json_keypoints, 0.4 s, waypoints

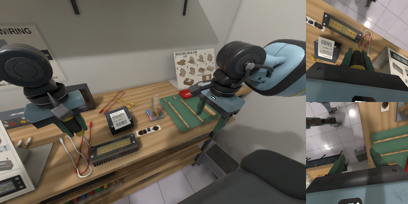R 350 -301 191, -1 0 -100, 100 0 -1, 75. L 467 125 195, 0 -1 -100, -27 96 -1, 29. Base. Head -21 39. Camera 193 -31 472, 72 -28 -63, -36 -93 0
{"right": {"points": [350.9, -301.1, 310.9, 302.7, -300.6, 191.3, 397.3, -300.6, 190.6]}, "left": {"points": [467.7, 126.2, 314.6, 460.9, 148.8, 194.5, 474.0, 101.8, 194.8]}, "base": [0.0, 0.0, 0.000], "head": [-0.368, 0.684]}

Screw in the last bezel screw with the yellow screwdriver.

{"right": {"points": [351.3, -301.1, 310.9, 302.9, -300.6, 191.4, 397.5, -300.4, 190.5]}, "left": {"points": [469.2, 128.1, 312.6, 474.7, 135.7, 192.5, 463.0, 119.4, 192.6]}}
